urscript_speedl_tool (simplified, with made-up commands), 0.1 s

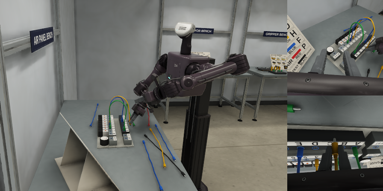R -57 667 1528, -54 80 -27, 40 -4 -91, 12. L 0 397 1192, -69 47 54, 61 -1 79, 33. Base. Camera 742, 2 30 95, 100 -5 0

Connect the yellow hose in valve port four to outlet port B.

right: speedl(in_tool([-0.098, 0.058, 0.030, 0.38, -0.33, 0.39]), a=5)
right: rq_move(255)
left: speedl(in_tool([0.002, 0.003, 0.001, 0.00, 0.00, 0.00]), a=5)
left: rq_move(178)
set_base([0.000, 0.000, 0.00])
